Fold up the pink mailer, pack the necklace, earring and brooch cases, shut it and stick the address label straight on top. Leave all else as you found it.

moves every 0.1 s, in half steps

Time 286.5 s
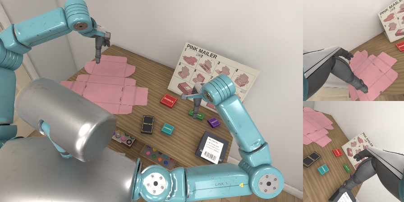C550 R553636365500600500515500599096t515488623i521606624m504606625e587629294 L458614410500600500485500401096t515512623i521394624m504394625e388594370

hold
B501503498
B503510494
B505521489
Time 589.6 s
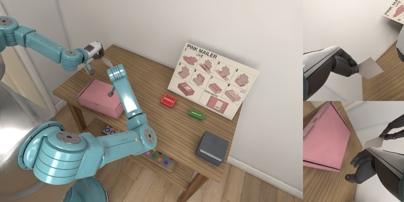C550 R478672423542587526437507577037t515521625i521573625m504573626e501651331 L445649448513580558460558429000t515459624i521450625m504448625e360608425

R510498503478484527500 L496526457515498486500
R510500503478484527500 L493526458515498486500
R510498503477484529500 L493526458515496486500e519534493
R510500503477484529500 L495528459514496487500e526532491
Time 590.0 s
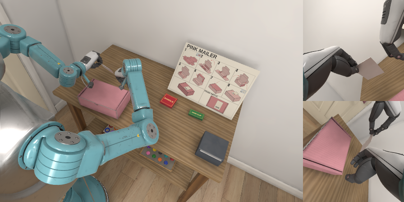C550 R479672423521597514427505568037t515521625i521573625m504573626e503647335 L444654439520571567468569435000t515459624i521450625m504448625e363616424

R510500503478484527500 L495528459514498487500e524534488
R510500503479484527500 L493528458515498486500e525536486
R508500502480486525500 L494526457515496486500e526540483
R506500502487492517500 L495526459515496486500e521552479
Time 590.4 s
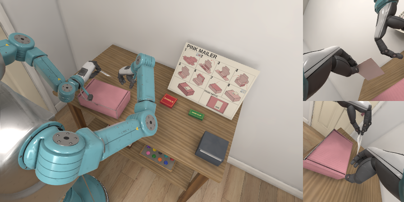C550 R480672423501600501419500559037t515521625i521573625m504573626e501641342 L443659430526561575477579443000t515459624i521450625m504448625e369623421

L498528458513498485500e510568474
L495528459512498487500e492592464
R498500499 L493526458514496487500e483598458
L493528460517496486500e485590452
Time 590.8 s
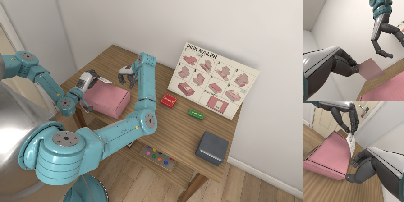C550 R480672423500600500419500559037t515521625i521573625m504573626e501640343 L442664422530551581487586450000t515459624i521450625m504448625e368641414

L495526461515498486500e490572455
L497514476e494542471
L498504491503500497500
hold
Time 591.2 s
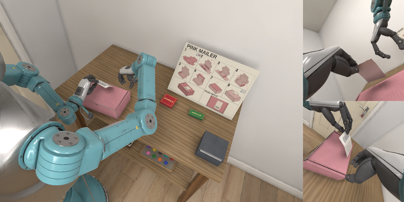C550 R480672423500600500419500559037t515521625i521573625m504573626e501641343 L442667418532545583492589455000t515459624i521450625m504448625e367651408

hold
hold
L502500501e485520487
Le471540471
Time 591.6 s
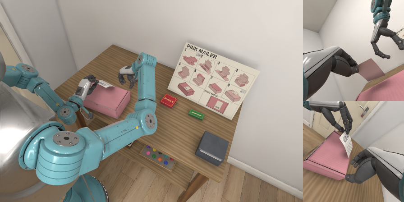C550 R480672423500600500419500559037t515521625i521573625m504573626e501641343 L442667418532545583492589455000t515459624i521450625m504448625e366652407

Le463550462
Le464550458
Le468548453
Le469544449
